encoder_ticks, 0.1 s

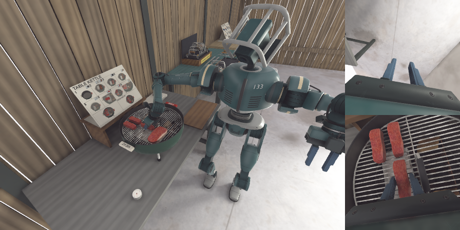R joints 59 81 -67 118 -123 105 125, 361 -482 209, -2 -53 -85, -100 2 1, 37. L joints 99 73 -71 125 -86 101 50, 391 304 380, 31 0 -95, 1 100 1, 34. Torso joints 385. Base. Camera 887 82 856, -65 -45 -61, -52 85 -7
2724,2969,1282,3388,646,3242,3470,37,3178,2884,1245,3467,1072,3193,2622,34,385,0,0,2048

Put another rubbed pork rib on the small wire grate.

2722,2968,1281,3388,645,3241,3472,42,3178,2884,1245,3467,1072,3194,2622,34,385,0,0,2048
